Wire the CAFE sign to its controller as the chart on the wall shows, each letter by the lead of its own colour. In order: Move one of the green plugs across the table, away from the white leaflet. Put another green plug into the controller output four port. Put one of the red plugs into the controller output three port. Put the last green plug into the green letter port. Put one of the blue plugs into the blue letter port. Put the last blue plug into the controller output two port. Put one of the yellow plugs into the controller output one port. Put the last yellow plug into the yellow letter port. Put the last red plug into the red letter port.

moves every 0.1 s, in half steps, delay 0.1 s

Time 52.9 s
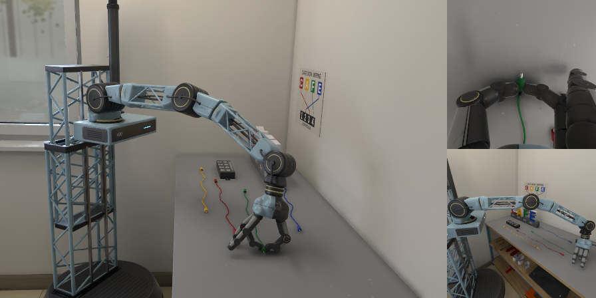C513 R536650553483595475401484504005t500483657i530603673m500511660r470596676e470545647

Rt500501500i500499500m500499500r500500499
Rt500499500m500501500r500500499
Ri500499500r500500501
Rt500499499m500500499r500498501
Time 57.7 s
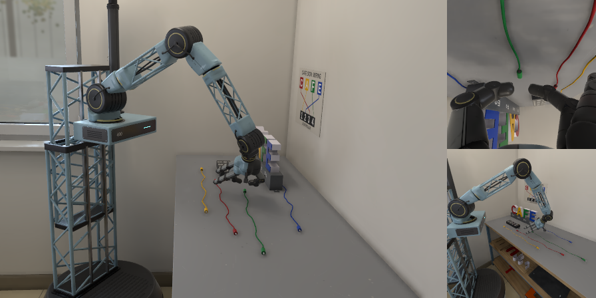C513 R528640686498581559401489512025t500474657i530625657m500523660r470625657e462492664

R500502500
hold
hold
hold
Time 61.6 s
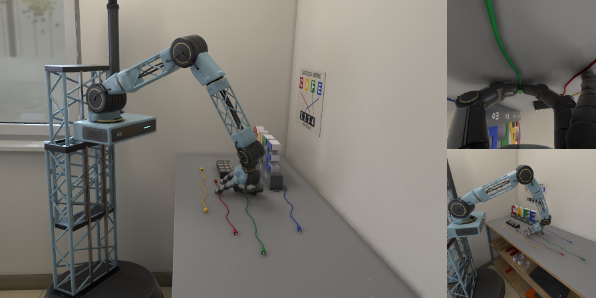C513 R528650689497581559402487513006t500482658i530617664m500511661r470602673e466499664

R501484503i500492505m500475482r500497501
R500474504t500517488i500492505m500476483
R498466508499500497500t500519488i500492505m500478487r500497501
R495460516494496494500i500492505m500483491r500496502
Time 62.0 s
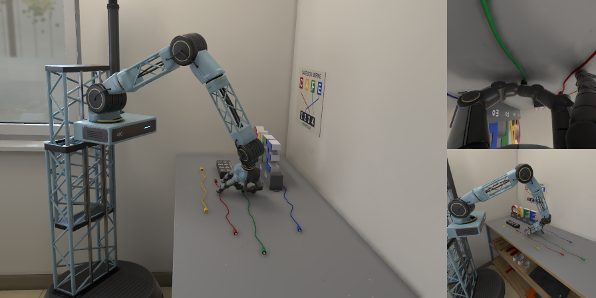C513 R528647689498580559402488513000t500484657i530608670m500502655r470598675e464495665

R493456524488492488500t500516491i500492505m500482490
R490454531484488483500t500516490i500493503m500481489
R486456534479486480500t500517489i500496502r500499500
R488468528482488484500i500497501m500481488
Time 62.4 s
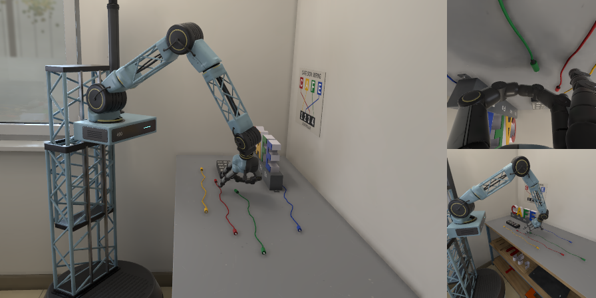C513 R526638694502585552400498507000t500485658i530598675m500502656r470595677e459482672

R495484516t500516490i500495502m500483489r500498500
Rt500512492i500492504m500488493r500492503
R501502498500500500500t500508494i500491504m500493496r500491503
Rt500504496i500491503m500499499r500491503
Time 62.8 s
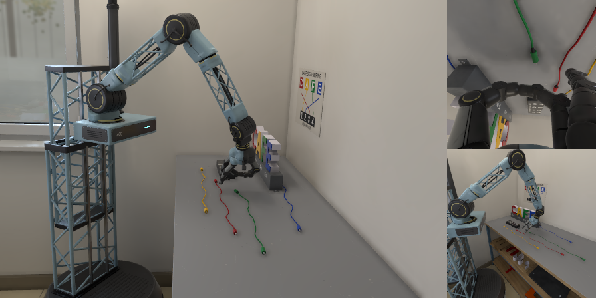C513 R526635697505588547400504503000t500485659i530592678m500502656r470590678e457478675

Rt500500498i500495502m500504502r500494502
Ri500506497m500504503r500508497
Ri500513494r500514495
R499490495t500498499i500516492m500505502r500516493
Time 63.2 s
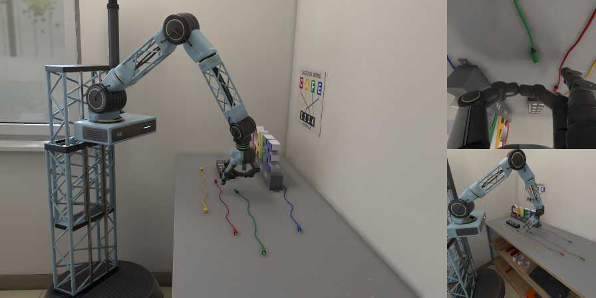C513 R525635697505588546400504503000t500484657i530589679m500506658r470588679e457478675

R498478487500498500500t500493501i500517491m500512502r500517491
R496476479502494504500t500489501i500522487m500517501r500520489
R494484475503486507500t500490501i500518488m500515501r500518489
R493498473505480510500t500494500i500514490m500509500r500515489
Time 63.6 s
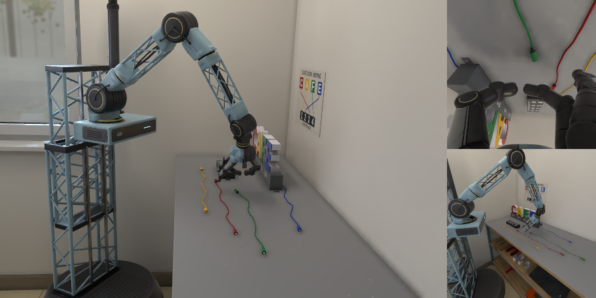C513 R525632695504588547400504501014t500479658i530609669m500516660r470608669e456477675

R494508471509474512500i500509493m500503500r500510491
R493516470511470513500r500507494
R492522471509470515500
R491524476508474514500
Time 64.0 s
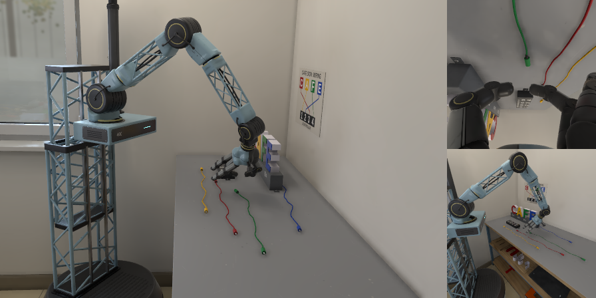C513 R523632689488585551401496484028t500473657i530625657m500525660r470623658e460484672

R493526481507478511500t500501500m500499500
R493526489506484509500
R493528496504490505500
R497520501
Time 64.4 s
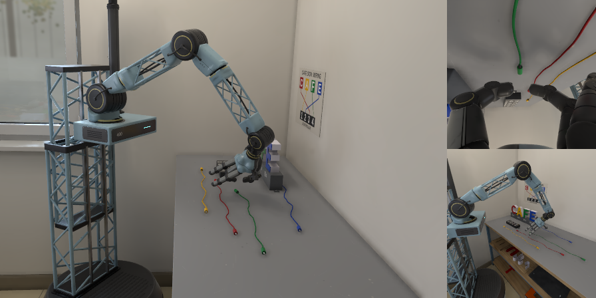C513 R521638685472580552406489467027t500474657i530624657m500524660r470625657e467496670

hold
R500500500
hold
hold
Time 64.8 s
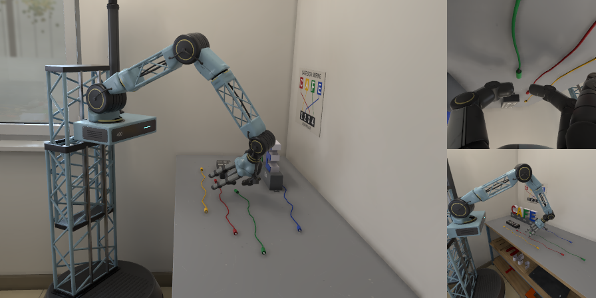C513 R521640685472580552407489466026t500474657i530624657m500524660r470625657e468497670

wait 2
R500514504499498502500
R498530508
R498542511500498500500
R496544510500498500500
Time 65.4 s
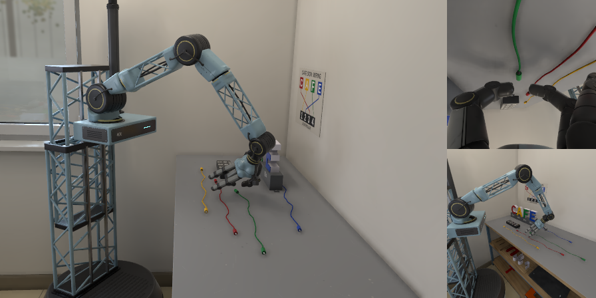C513 R520644686471580552407488465026t500474657i530624657m500524660r470625657e470500670

R496536510
R498526508e506516494
R498514503
R497506501
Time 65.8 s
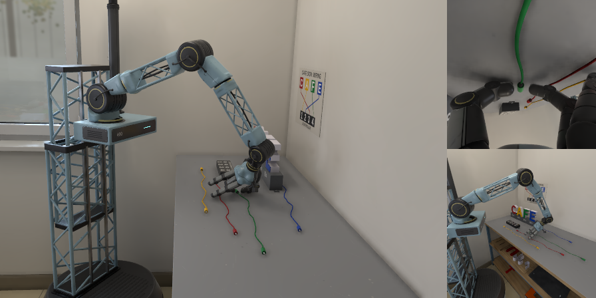C513 R520651688470580552407488464026t500474657i530624658m500524660r470625657e471504669

Rt500500501
hold
Rt500500502
hold
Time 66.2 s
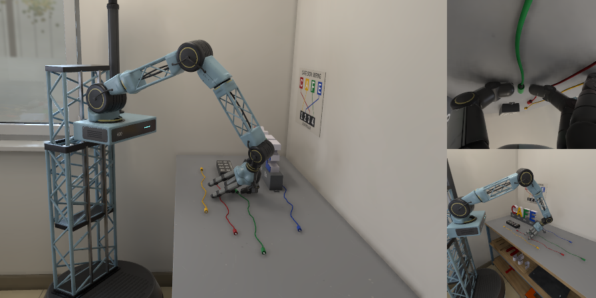C513 R520651688471581552407489465025t500475657i530624658m500524660r470625657e471504669

Rm500499500
Rt500504501m500495500
R497506501
Rm500495500
Rt500503501m500495500
Rm500495500
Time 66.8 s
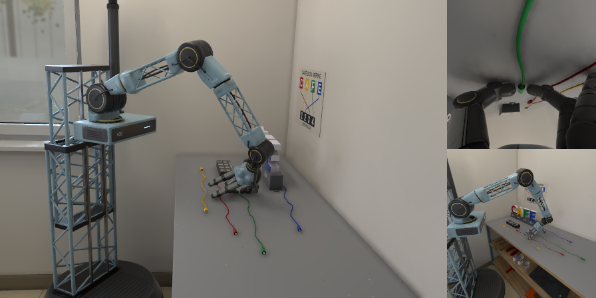C513 R520651688471581552407489465017t500478657i530624658m500518660r470625657e471504669

Rt500503501m500495500
Rt500503501m500495500
Rt500503501m500495500
Rt500504501m500495500
